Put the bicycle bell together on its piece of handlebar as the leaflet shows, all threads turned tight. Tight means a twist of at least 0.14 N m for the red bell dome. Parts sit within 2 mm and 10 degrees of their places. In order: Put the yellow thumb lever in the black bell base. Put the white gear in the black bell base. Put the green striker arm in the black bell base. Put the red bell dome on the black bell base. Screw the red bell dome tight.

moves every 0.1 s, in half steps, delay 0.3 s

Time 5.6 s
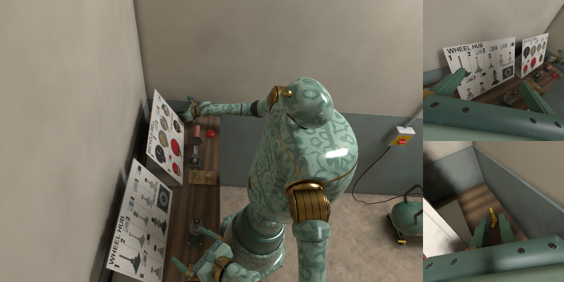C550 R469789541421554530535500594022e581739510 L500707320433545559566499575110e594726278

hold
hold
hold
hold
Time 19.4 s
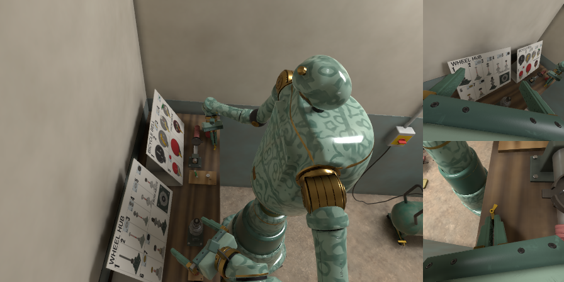C550 R529793489519577439404501472005e581730492 L500688320433545559566499575110e599699273

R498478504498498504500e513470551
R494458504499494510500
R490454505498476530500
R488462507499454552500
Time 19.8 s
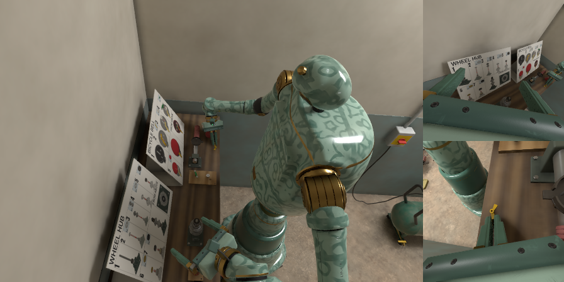C550 R529791489519577439404500471005e584724505 L500688321433545559566499575110e599699273

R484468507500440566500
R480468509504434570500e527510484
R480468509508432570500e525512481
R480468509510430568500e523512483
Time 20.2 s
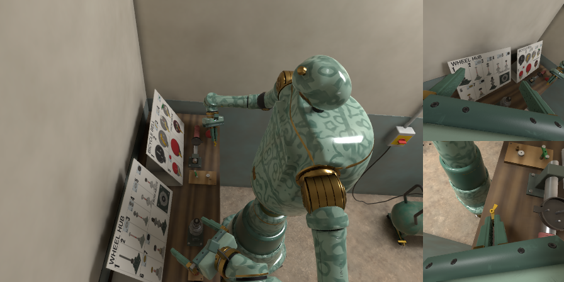C550 R527783490511581442416476451006e591723507 L501688320433545559566499575110e599699273

R482470507514430563500e519512483
R482470507518430563500e517512481
R482472505519428561500e519512477
R484474501523428559500e517514475
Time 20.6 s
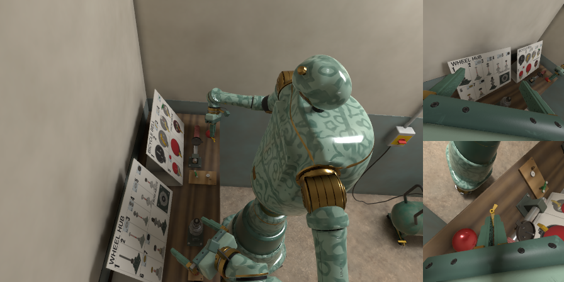C550 R523777492497586449470450418005e595725503 L501688320433545559566499575110e599699273

R484478497527428557500e516514471
R486484493529426556500e518514469
R487488491533426552500e518514467
R489492489537426550500e522514467
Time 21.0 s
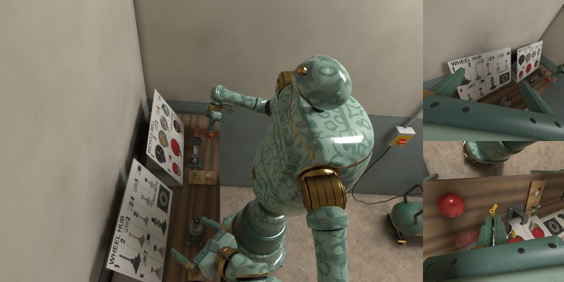C550 R519771493482589459543470415005e599728498 L501688320433545559566499575110e599699273

R491494488539426548500e524510471
R491496488541424546500e527506476
R493498490545424544500e529502480
R493500490548424541500e531500484
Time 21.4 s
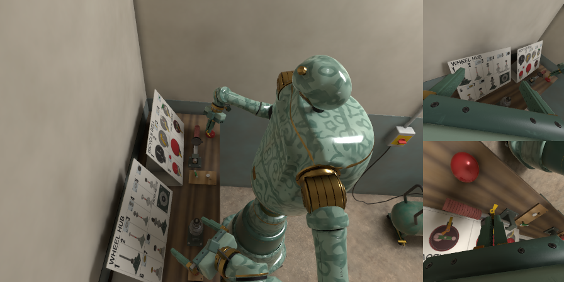C550 R517769491469590468586512450005e603731492 L501688320433545559566499575110e599699273

R493502488550426539500e531498490
R493502486552426537500e534494498
R495502486554428535500e534490504
R495502486558428533500e533486508
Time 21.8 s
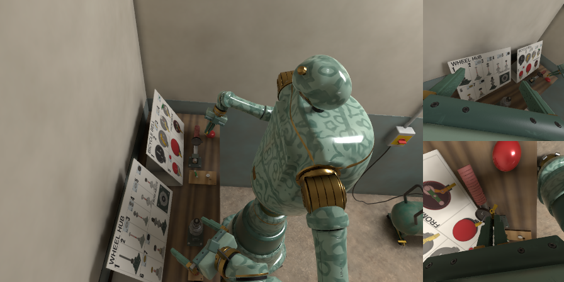C550 R515769489459588477590543502005e609731489 L501688320433545559566499575110e599699273

R497504484560430529500e529486514
R497504482562430527500e525484521
R497506482563434522500e519482523
R497506484561438521500e513482523
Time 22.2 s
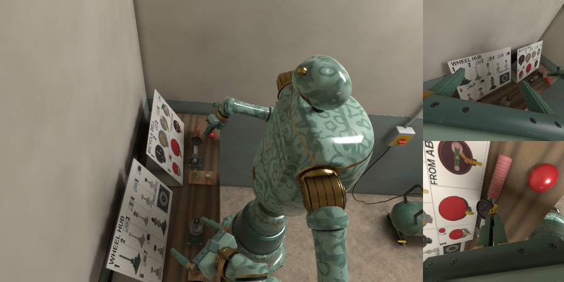C550 R514769486447584488560547564005e616728491 L501688320433545559566499575110e599699273

R497506486549452515500
R499504490535466510500
R500502494522480505500
R500502496514488503500
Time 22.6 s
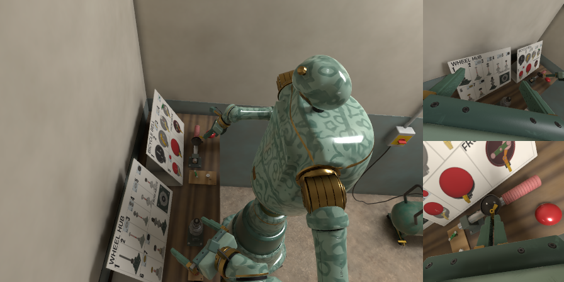C550 R513771482438579498516515598005e619725495 L501688320433545559566499575110e599699273

R500500498506494502500
hold
hold
hold
